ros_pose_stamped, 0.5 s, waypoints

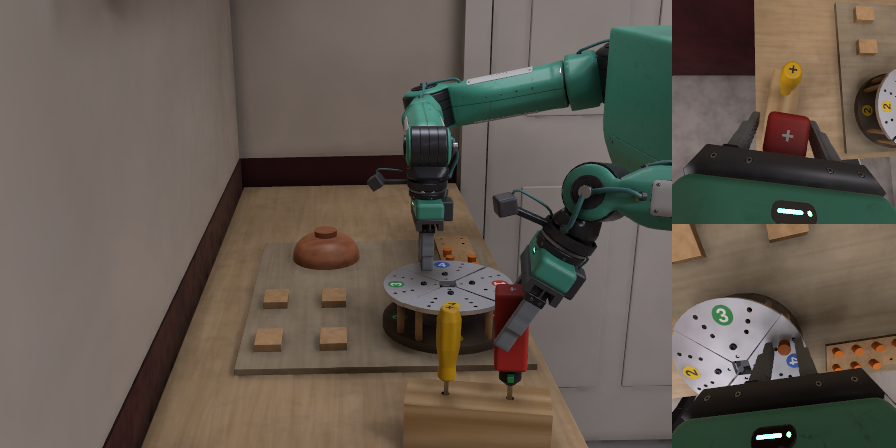R 509 -15 104, 1 0 -100, -6 -100 0, 31. L 477 403 175, 47 -12 -87, -25 -97 0, 70. Base. Camera 743 1322 635, -5 -95 -32, -100 6 -2
right_pose: {position: {x: 0.5086, y: -0.0146, z: 0.1043}, orientation: {x: -1.000, y: 0.031, z: -0.004, w: 0.002}}
right_gripper: {position: 0.0307}
left_pose: {position: {x: 0.4773, y: 0.4030, z: 0.1747}, orientation: {x: 0.960, y: -0.124, z: 0.249, w: 0.031}}
left_gripper: {position: 0.0699}
base: {forward: 0.0000, left: 0.0000, turn_left: 0.000}

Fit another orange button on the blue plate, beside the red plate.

right_pose: {position: {x: 0.4974, y: -0.0440, z: 0.1354}, orientation: {x: -1.000, y: 0.031, z: -0.005, w: 0.002}}
left_pose: {position: {x: 0.4478, y: 0.4109, z: 0.2290}, orientation: {x: 0.960, y: -0.123, z: 0.249, w: 0.031}}
left_gripper: {position: 0.0704}
